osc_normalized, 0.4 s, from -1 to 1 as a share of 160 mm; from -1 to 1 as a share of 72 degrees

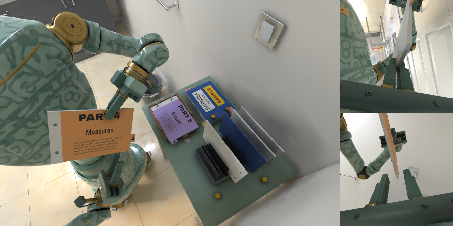R 370 -6 204, 6 77 63, 83 -38 40, 30. L 336 76 353, -21 -89 -40, 84 -37 39, 5. Base. Camera 637 -45 750, -32 42 -85, 87 49 -8

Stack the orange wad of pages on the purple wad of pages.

[0.001, 0.143, 0.125, 0.000, 0.000, 0.000, 0.46, 0.000, 0.000, 0.000, 0.000, 0.000, 0.000, 1.00, 0.000, 0.000, 0.000]
